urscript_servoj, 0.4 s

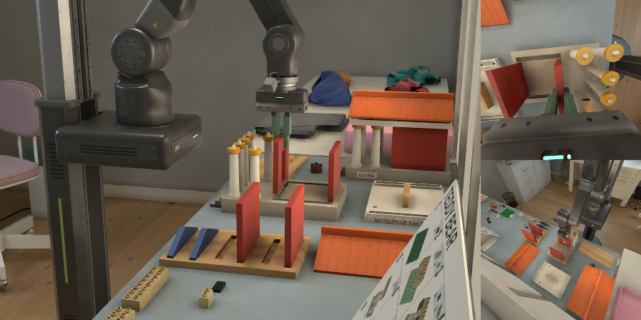R joints 3 39 110 0 31 87, 432 -85 150, 0 0 -100, -100 0 0, 11. Torso joints 541. Base. Camera 757 -1552 521, -27 93 -27, 96 27 -1
servoj([0.0507, 0.6806, 1.9165, -0.0075, 0.5472, 1.5232])
rq_move(229)
set_torso([0.541])
set_base([0.000, 0.000, 0.0000])

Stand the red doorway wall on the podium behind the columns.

servoj([0.0528, 0.6976, 1.9181, 0.0082, 0.5201, 1.5077])
rq_move(254)
